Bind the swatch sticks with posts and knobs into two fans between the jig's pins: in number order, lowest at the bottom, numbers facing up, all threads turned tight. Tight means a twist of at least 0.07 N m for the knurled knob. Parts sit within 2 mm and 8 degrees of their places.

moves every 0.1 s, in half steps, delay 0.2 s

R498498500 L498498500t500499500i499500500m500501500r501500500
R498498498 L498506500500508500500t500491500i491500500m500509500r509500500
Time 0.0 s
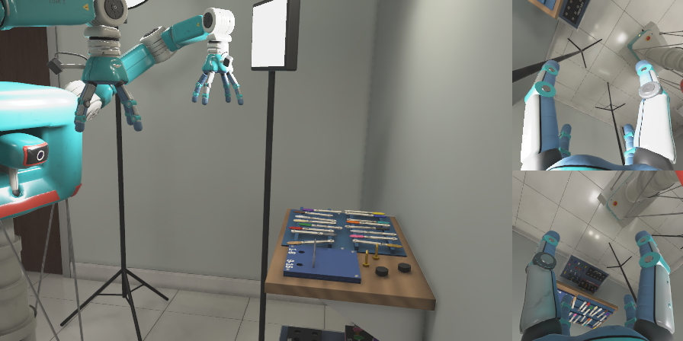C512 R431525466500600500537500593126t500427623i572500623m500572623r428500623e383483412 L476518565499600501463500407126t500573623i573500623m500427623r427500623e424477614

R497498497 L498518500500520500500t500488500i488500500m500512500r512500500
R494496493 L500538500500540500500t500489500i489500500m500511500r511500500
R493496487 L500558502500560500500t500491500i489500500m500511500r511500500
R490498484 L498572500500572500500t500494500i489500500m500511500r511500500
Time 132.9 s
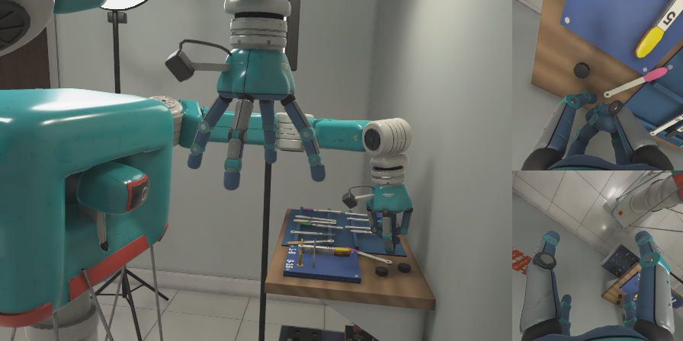C512 R504525371499600500529500596126t500427623i572500623m500572623r428500623e458485315 L570581451511599494413512547000t500488605i510500623m500516578r490500623e526532517

L495514513500514500500t500498499
L497512505
L498510502t500498499
L498508500t500498499
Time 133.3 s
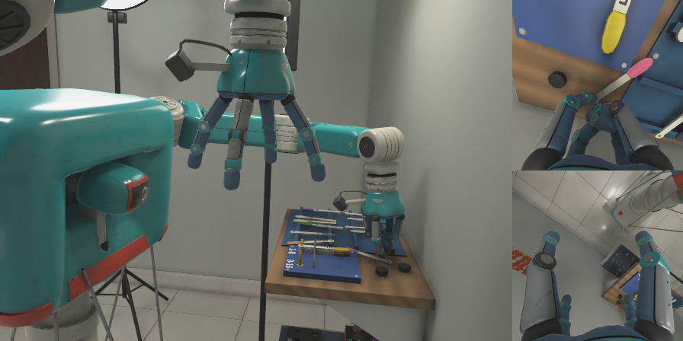C512 R504525371499600500529500596126t500427623i572500623m500572623r428500623e458485315 L569585456510599493421512561000t500488606i510500623m500516578r490500623e525534520

L498504500
Lt500497497
Lt500497496
hold
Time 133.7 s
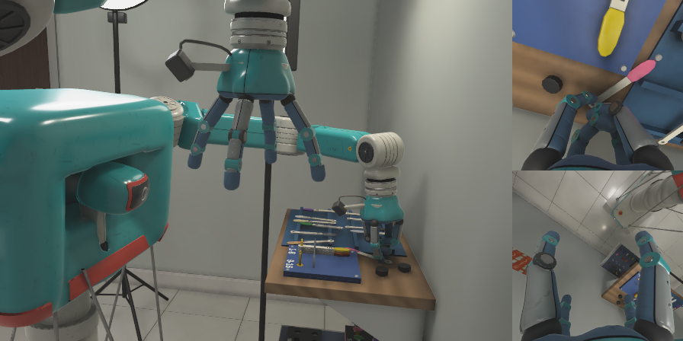C512 R504525371499600500529500596126t500427623i572500623m500572623r428500623e458485315 L570587456510599493421512560000t500489607i510500623m500516578r490500623e525534520

hold
L502498498
L505498495500502500500
L507496492
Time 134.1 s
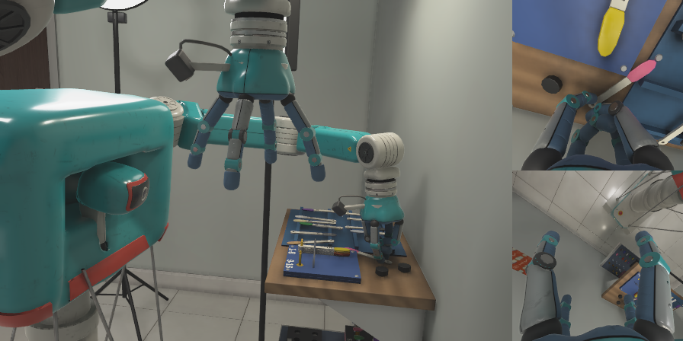C512 R504525371499600500529500596126t500427623i572500623m500572623r428500623e458485315 L570587456510599493421512560000t500488605i510500623m500516578r490500623e525535520

L506496490500504500500
L504496491500506500500
L504496489500510500500t500498499
L501496487500512500500
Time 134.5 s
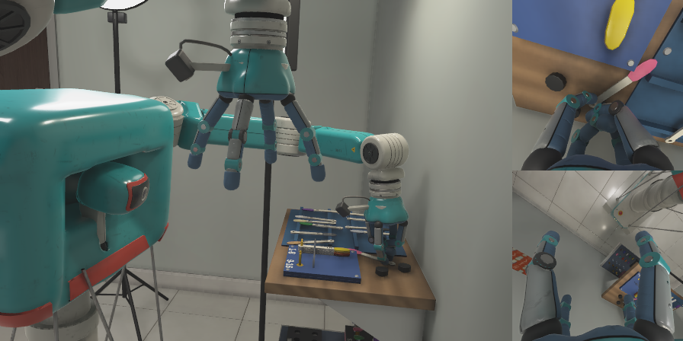C512 R504525371499600500529500596126t500427623i572500623m500572623r428500623e458485315 L571587454509599492423512563000t500488605i510500623m500516578r490500623e526535517

L499498488500514498500t500498499
L495498489500516498500t500498499
L494498489500516500500
L495496487500516500500t500497497
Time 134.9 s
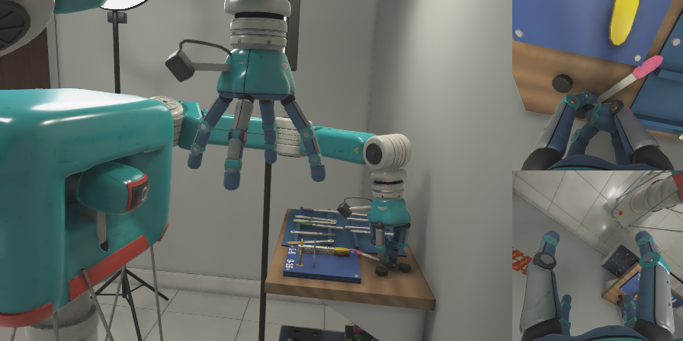C512 R504525371499600500529500596126t500427623i572500623m500572623r428500623e458485315 L572587451509599491430512570000t500488606i510500623m500516578r490500623e526535515

L495496487500516500500t500497496
L495498487500514500500r501500500
L495500485500514500500r503500499
L492498481500514500500r507500498e506470489
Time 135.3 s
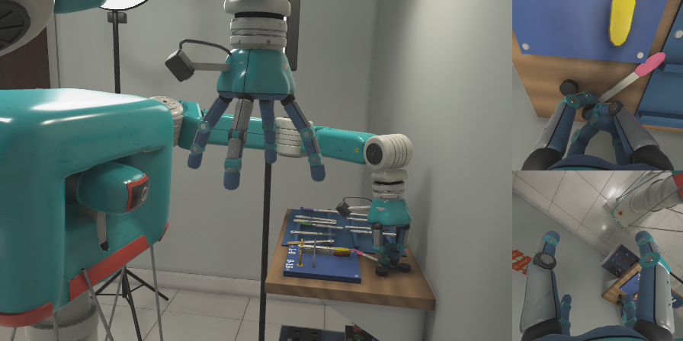C512 R504524371499600500529500596126t500427623i572500623m500572623r428500623e458484315 L571586449508599491439512578000t500488605i510500623m500516578r487500624e527534514

L493496485500510500500r511500496e506438490
L495490495r517500493e502450500
L496482499r517500492e500482500
L495472503498500502500t500498499r514500493e499496504
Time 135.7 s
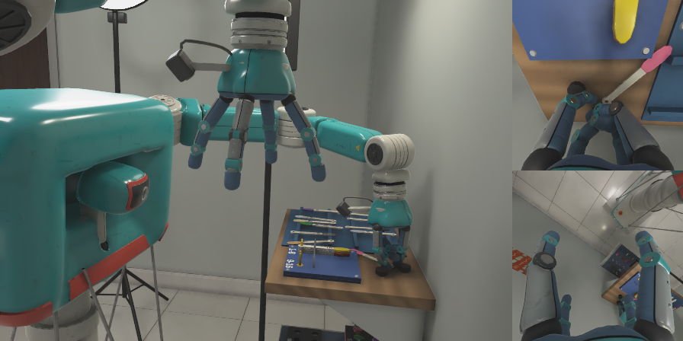C512 R504525371499600500529500596126t500427623i572500623m500572623r428500623e458485315 L571586446508599490444513582000t500488605i510500623m500516578r486500625e527526512

L493462504e499482504
L497460503e499480504
L500464502t500498499
L500478502t500498499
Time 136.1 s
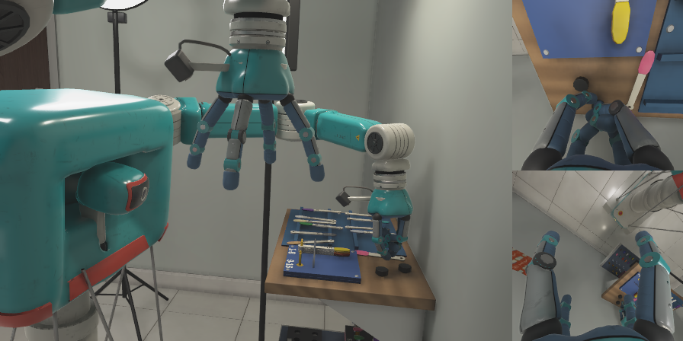C512 R504525371499600500529500596126t500427623i572500623m500572623r428500623e458485315 L570579446507599490444513582000t500488606i511500623m500516578r499500619e527523513

hold
Lt500497497
Lt500497496
hold
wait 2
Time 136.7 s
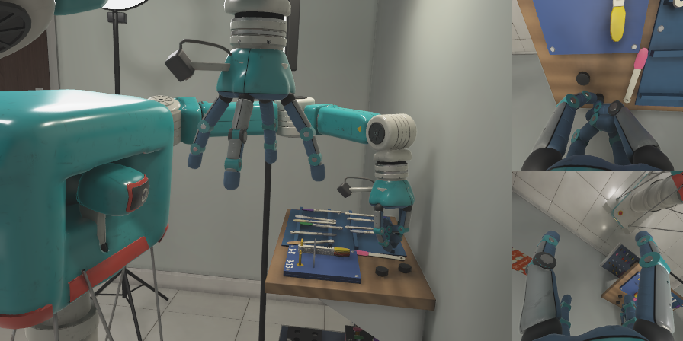C512 R504525371499600500529500596126t500427623i572500623m500572623r428500623e458485315 L570577446507599490444512582000t500488605i511500623m500516578r499500619e527522513

Li496500500r501500501
Lr496500503
Lr495500504
Lt500498499r495500503
hold
Lt500498499
Lt500498499
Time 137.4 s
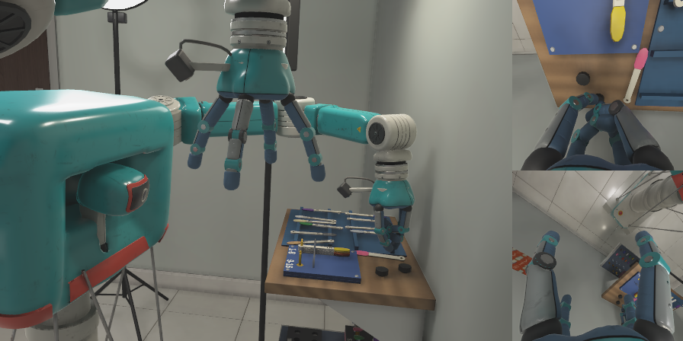C512 R504525371499600500529500596126t500427623i572500623m500572623r428500623e458485315 L570577446507599490444512582000t500488606i507500624m500516578r494500623e527522513

Lt500498499
hold
Lt500497497
Lt500497496
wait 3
L499500506500484502500
L501506516500464502500
L503512532503438503500
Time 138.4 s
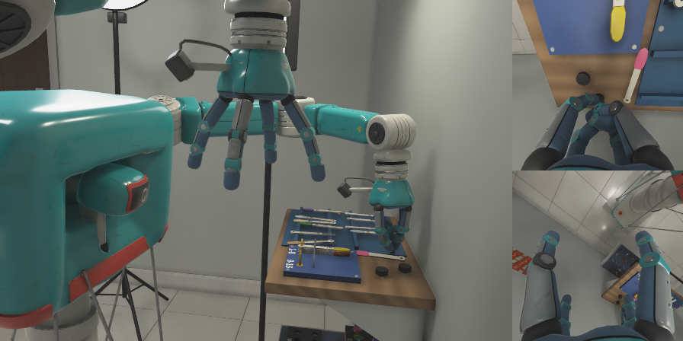C512 R504525371499600500529500596126t500427623i572500623m500572623r428500623e458485315 L570577446507599490443512581000t500488605i507500624m500516578r494500623e527522513

L505516544503418503500
L506520548500410502500t500498499
L506520546500412502500
L504516536500434502500t500498499
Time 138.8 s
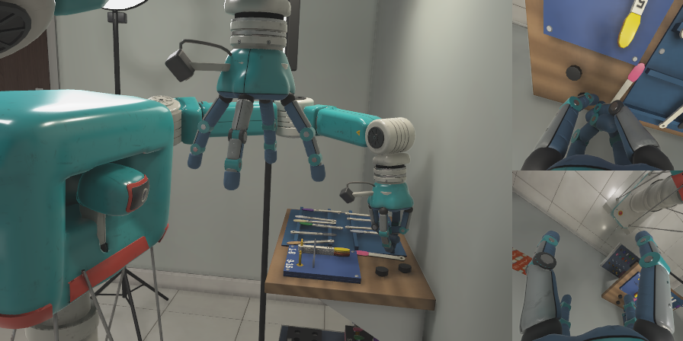C512 R504525371499600500529500596126t500427623i572500623m500572623r428500623e458485315 L572580454508600495411509544000t500488605i507500624m500516578r494500623e526523517

L503514522500458500500t500498499
L500514510500480498500
L498510502t500497497
L498506500500500500500t500497496
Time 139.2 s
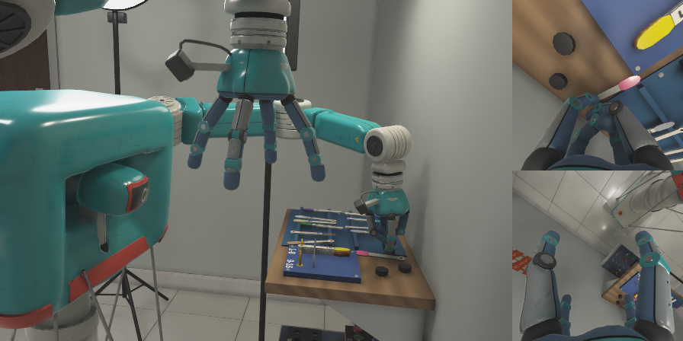C512 R504525371499600500529500596126t500427623i572500623m500572623r428500623e458485315 L573585460509600499400509503000t500489607i507500624m500516578r494500623e526524519

L498504498
hold
hold
Lr500500499
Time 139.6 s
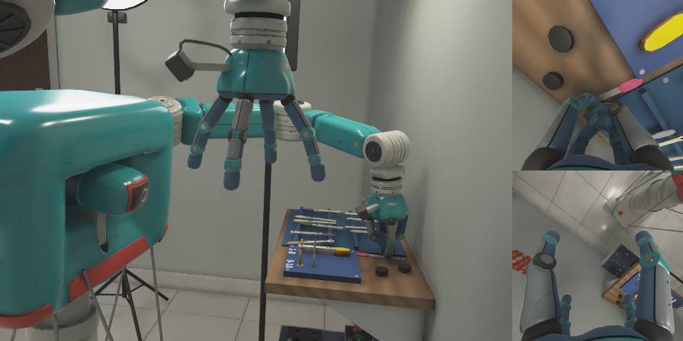C512 R504525371499600500529500596126t500427623i572500623m500572623r428500623e458485315 L573586460509600499400509502000t500488605i506500623m500516578r493500624e526525519

Li501500500
hold
L498498498502506500500r501500499
L496498493502514500500t500498499
L497498488500520500500i501500500r501500500
L497498486500522500500t500498499r502500500
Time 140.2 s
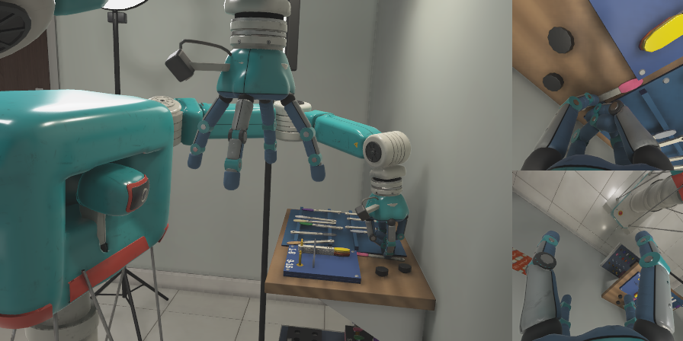C512 R504525371499600500529500596126t500427623i572500623m500572623r428500623e458485315 L572587460509600500401509506000t500488605i507500623m500516578r493500623e526525518

L495498487500524500500t500498499
L494496489500526500500i501500501r503500500
L492496490500526500500t500497497i499500501r503500500
L492496490500524500500t500497496i498500500
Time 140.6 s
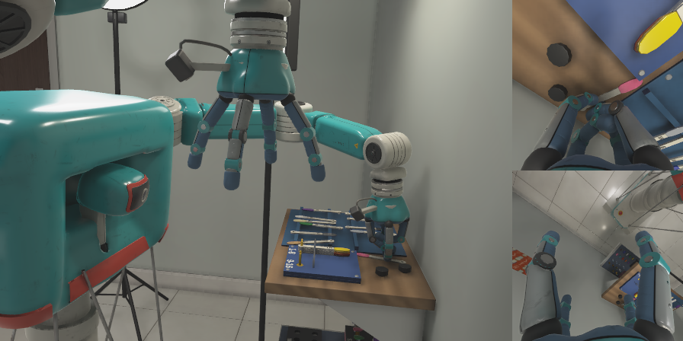C512 R504525371499600500529500596126t500427623i572500623m500572623r428500623e458485315 L572587457509600498403509522000t500489607i508500623m500516578r493500623e526525517

L491496488500524500500r501500500
L491498488500526500500i496500499r500500499
L490498490500526500500i495500497r498500498
L490498490500526500500r495500499
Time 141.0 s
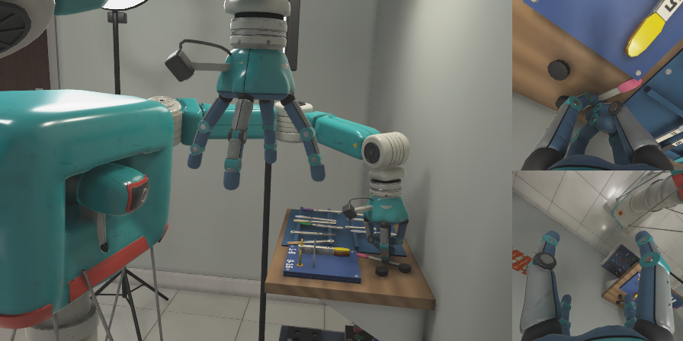C512 R504525371499600500529500596126t500427623i572500623m500572623r428500623e458485315 L570587455508600497409509540000t500488605i508500624m500516578r494500624e526525516

L490498490500524500500i496500496r496500499
L490496490500524500500r500500498
L492496490500526500500t500498499i501500500r503500499
L494496489500526500500i503500502r503500500
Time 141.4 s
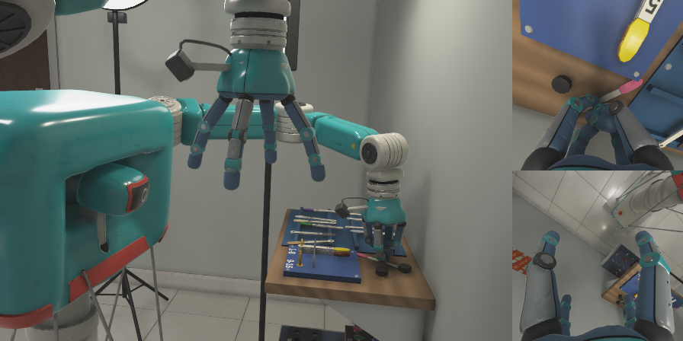C512 R504525371499600500529500596126t500427623i572500623m500572623r428500623e458485315 L568587452507600495418509557000t500488605i503500621m500516578r490500623e526526516

L495496489500526500500i504500503r503500501
L498494490500524500500t500498499r503500501
L501490494500516500500t500498499r505500500
L500482498r503500500
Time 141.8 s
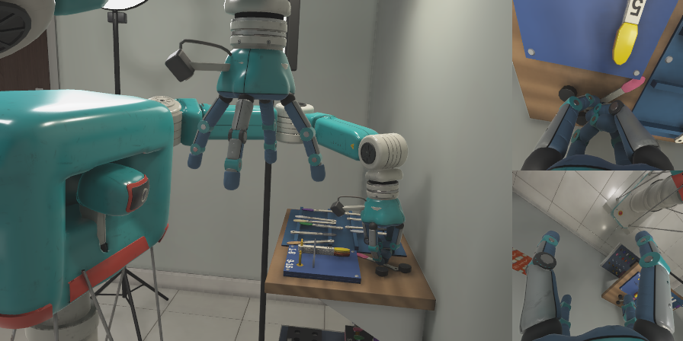C512 R504525371499600500529500596126t500427623i572500623m500572623r428500623e458485315 L567586450506600494431509572000t500488606i506500622m500516578r492500623e527526515

L498472500t500497497r501500500
L498462500t500497496r499500500
L498454500
L498448500
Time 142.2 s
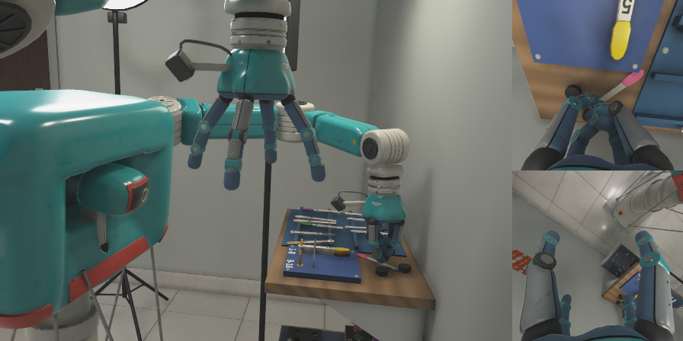C512 R504525371499600500529500596126t500427623i572500623m500572623r428500623e458485315 L568582449506600494434509575000t500488606i507500623m500516578r495500624e527524514

L498448500
L498458500
L498476500
L498490500
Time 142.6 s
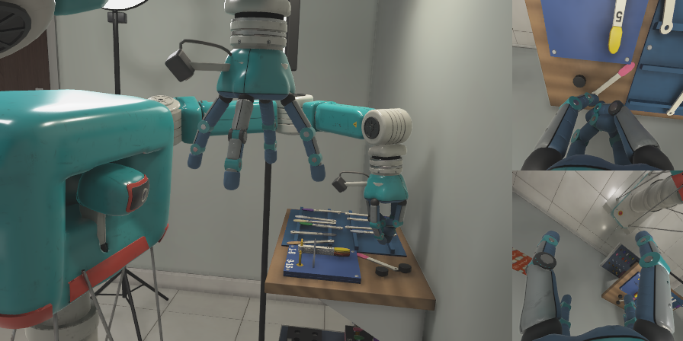C512 R504525371499600500529500596126t500427623i572500623m500572623r428500623e458485315 L568572449506600494434509575000t500488605i507500623m500516578r494500623e527519514

hold
Lt500498499
hold
Lt500498499
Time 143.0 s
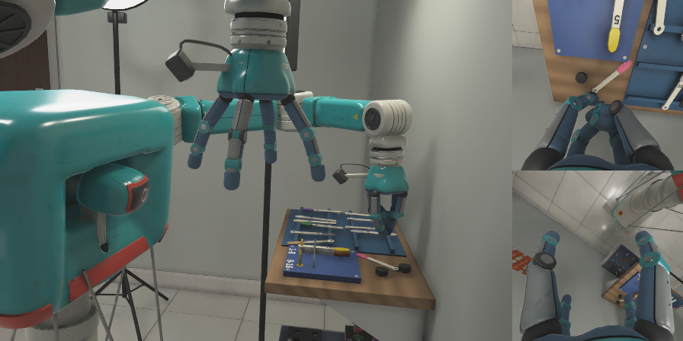C512 R504525371499600500529500596126t500427623i572500623m500572623r428500623e458485315 L568571449506600494434509575000t500488606i507500623m500516578r494500623e527519514

Lt500498499
hold
Lt500497497
L498498502498488500500t500497496
L497498505498470502500e500492500
L496496509499446506500
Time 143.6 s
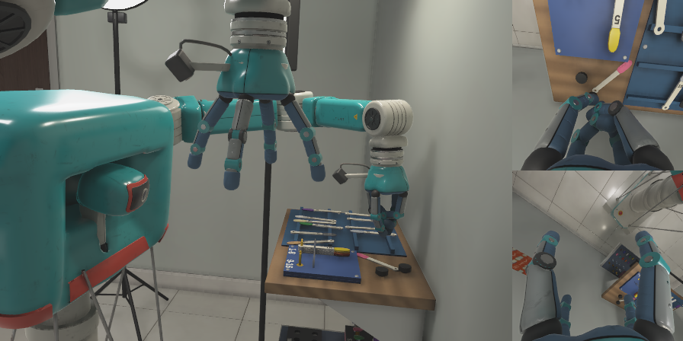C512 R504525371499600500529500596126t500427623i572500623m500572623r428500623e458485315 L568571449506600494432509573000t500488606i507500623m500516578r494500623e527519514

L494496511499426506500
L494498511499414506500
L495496513499410506500
L495496513499410506500
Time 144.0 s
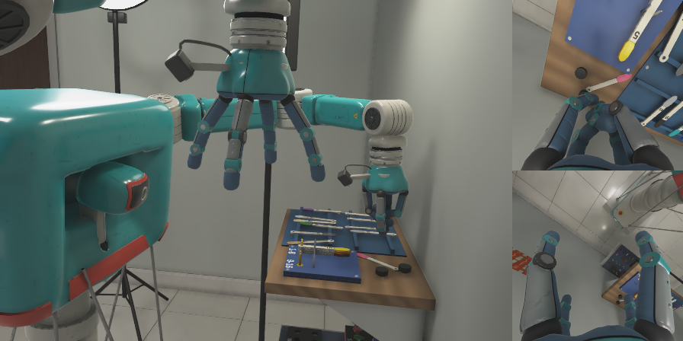C512 R504525371499600500529500596126t500427623i572500623m500572623r428500623e458484315 L567571451504600496405505531000t500488605i507500623m500516578r494500623e526517515

L494498511501412506500
L494498511501412506500t500498499
L494496510501418504500
L496496509502436502500t500498499
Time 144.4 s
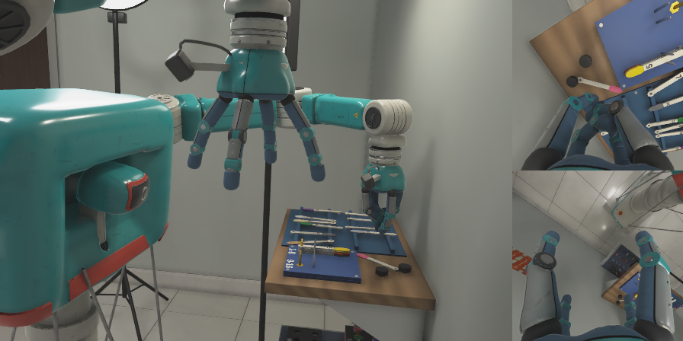C512 R504525371499600500529500596126t500427623i572500623m500572623r428500623e458484315 L566571454501600498406501465000t500488605i507500623m500516578r494500623e526517516

L497498507502458502500t500498499
L497498503500478502500
Lt500497497
Lt500497496
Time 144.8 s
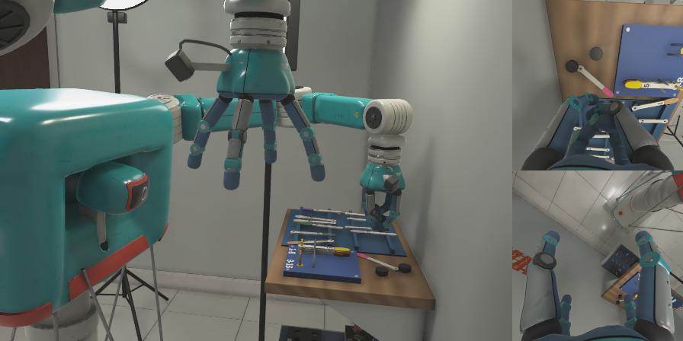C512 R504525371499600500529500596126t500427623i572500623m500572623r428500623e458484315 L565571455500600500424500436000t500489607i507500623m500516578r494500623e526516516

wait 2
Lt500500501i504500502m500500506r495500502
Lt500516514i525500507m500488528r472500507
Lt500544523i554500504m500459547r445500503
Lt500568518i576500489m500423544r424500489
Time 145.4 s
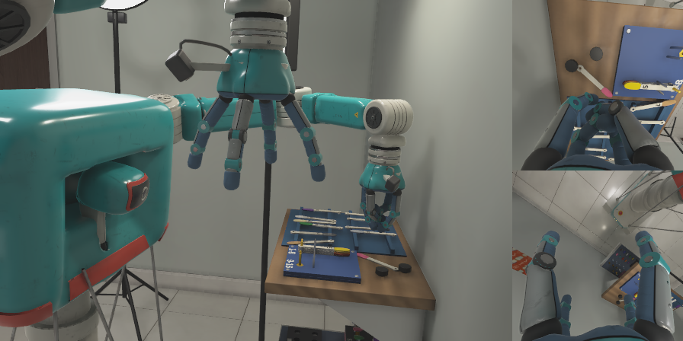C512 R504525371499600500529500596126t500427623i572500623m500572623r428500623e458484315 L565571455500600500424500435000t500491609i512500626m500516582r488500626e526516516

Lt500566506i564500484m500423528r437500484
Lt500547496i541500483m500443504r456500480
Lm500469495r480500487
Li508500494r490500492
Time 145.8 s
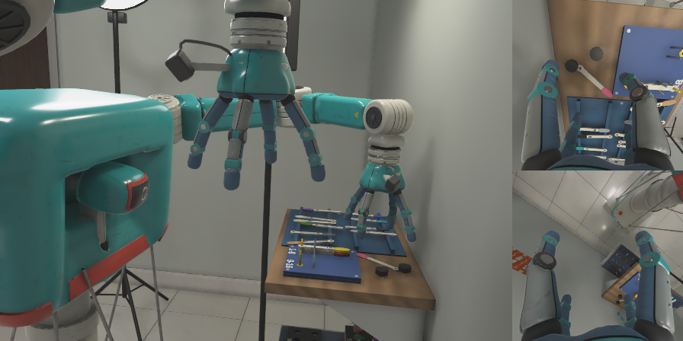C512 R504525371499600500529500596126t500427623i572500623m500572623r428500623e458484315 L565571455500600500424500435109t500564627i585500617m500442628r415500617e526516516

Li505500496r494500495
Lt500492500i506500495m500506499
Lt500487500m500511499
Lt500487499
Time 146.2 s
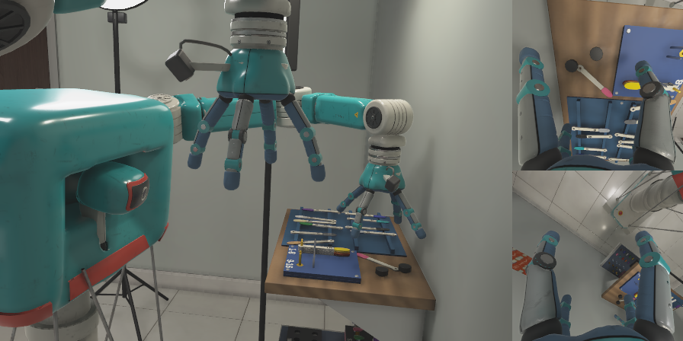C512 R504525371499600500529500596126t500427623i572500623m500572623r428500623e458484315 L565571455500600500424500435126t500571624i594500611m500429624r404500609e526516516

Lt500491499m500509499
Lt500494500m500511500
Lt500495500m500512500
Lt500495500m500512500
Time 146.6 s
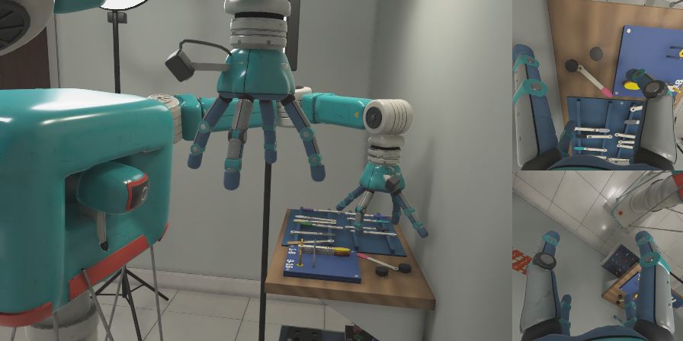C512 R504525371499600500529500596126t500427623i572500623m500572623r428500623e458484315 L565571455500600500424500435100t500557623i596500609m500443623r403500608e526516516

Lt500495500m500512499
Lt500493500m500512495
Lt500492500m500512492
Lt500492499m500513489
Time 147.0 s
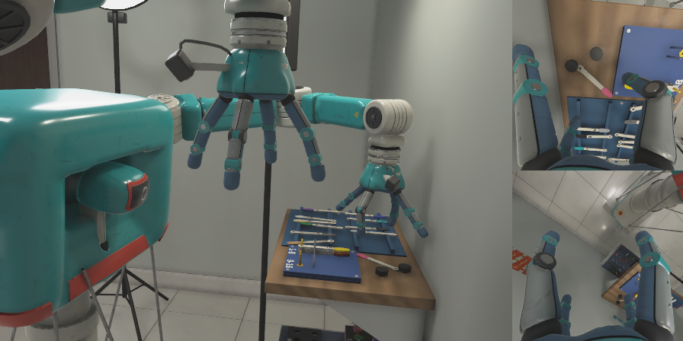C512 R504525371499600500529500596126t500427623i572500623m500572623r428500623e458484315 L565571455500600500424500435080t500550623i596500609m500457622r403500608e526516516

Lt500492497m500511492
Lt500491494m500511495
Lt500489491m500510498
Lt500488491m500512500
